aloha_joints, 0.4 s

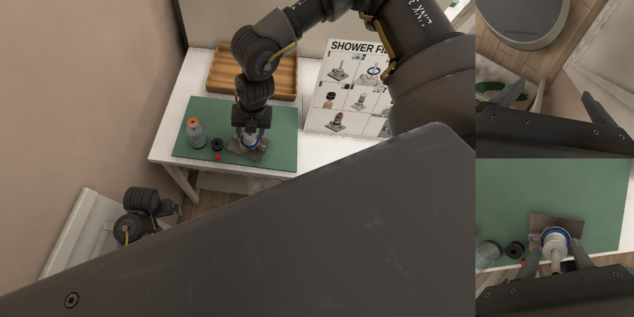R joints 98 25 -121 122 -63 -8 29, 419 -192 886, 0 0 -100, -45 -89 0, 58. L joints -8 2 -13 105 -14 -99 18, 335 186 665, -4 5 -100, 16 99 4, 110. Torso joints 764. Camera 107 -23 1438, 40 -16 -90, -38 -93 0
[-0.142, 0.030, -0.226, 1.824, -0.248, -1.731, 0.310, 1.00, 1.709, 0.439, -2.115, 2.124, -1.091, -0.139, 0.511, 0.52, 0.764]

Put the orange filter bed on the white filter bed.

[-0.143, 0.030, -0.226, 1.826, -0.248, -1.730, 0.310, 1.00, 1.784, 0.446, -2.084, 2.161, -1.117, -0.062, 0.537, 0.52, 0.764]
